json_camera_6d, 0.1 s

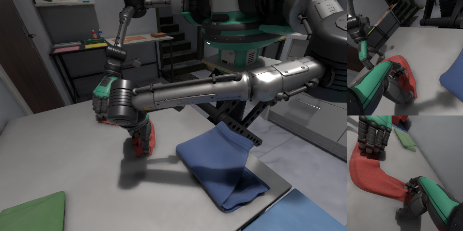R -234 -13 616, 5 83 56, -40 53 -75, 53, tips 15 15 124, 21 84 124, 4 83 125, -13 79 122, -27 81 109. L -82 78 469, 4 82 57, 18 55 -81, 55, tips 15 -15 124, 21 -86 125, 4 -85 125, -12 -79 121, -28 -81 109. Base. Camera 487, -5 -82 -57
{"right": {"position": [-0.234, -0.013, 0.616], "rotation": [0.915, 0.191, -0.356, -0.401, 0.530, -0.747], "gripper": 0.053, "thumb": [0.015, 0.015, 0.124], "index": [0.021, 0.084, 0.124], "middle": [0.004, 0.083, 0.125], "ring": [-0.013, 0.079, 0.122], "little": [-0.027, 0.081, 0.109]}, "left": {"position": [-0.082, 0.078, 0.469], "rotation": [0.982, -0.139, 0.127, 0.183, 0.552, -0.814], "gripper": 0.055, "thumb": [0.015, -0.015, 0.124], "index": [0.021, -0.086, 0.125], "middle": [0.004, -0.085, 0.125], "ring": [-0.012, -0.079, 0.121], "little": [-0.028, -0.081, 0.109]}, "base": [0.000, 0.000, 0.000]}

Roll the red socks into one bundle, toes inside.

{"right": {"position": [-0.234, -0.012, 0.616], "rotation": [0.915, 0.191, -0.357, -0.401, 0.533, -0.745], "gripper": 0.050, "thumb": [0.015, 0.014, 0.124], "index": [0.021, 0.080, 0.125], "middle": [0.004, 0.079, 0.126], "ring": [-0.013, 0.078, 0.121], "little": [-0.027, 0.080, 0.110]}, "left": {"position": [-0.081, 0.083, 0.467], "rotation": [0.982, -0.142, 0.125, 0.183, 0.548, -0.816], "gripper": 0.050, "thumb": [0.015, -0.015, 0.125], "index": [0.021, -0.080, 0.126], "middle": [0.004, -0.080, 0.126], "ring": [-0.012, -0.079, 0.121], "little": [-0.028, -0.081, 0.109]}, "base": [0.000, 0.000, 0.000]}
